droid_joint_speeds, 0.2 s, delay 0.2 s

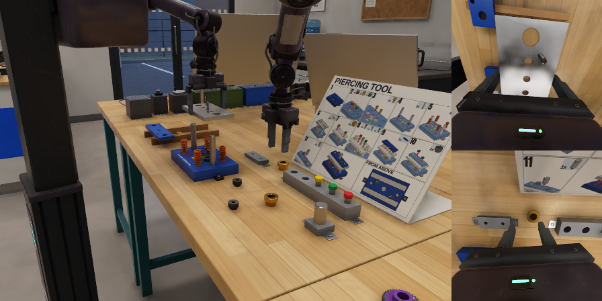R joints 81 32 -114 84 -61 -5 -35, 488 -172 73, 0 0 -100, -4 -100 0, 48. L joints 86 32 -108 105 -71 -9 63, 418 108 143, 0 0 -100, 99 -17 0, 108. Torso joints 907. Base. Camera -219 -888 403, 55 77 -33, 81 -58 -1

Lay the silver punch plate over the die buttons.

[0.01, 0.01, -0.02, 0.00, 0.00, 0.00, 0.00, 0.56, 0.27, -0.58, -0.15, 0.20, 0.07, 0.16, 0.76, 0.16, -0.012, 0.000, 0.000, 0.00]
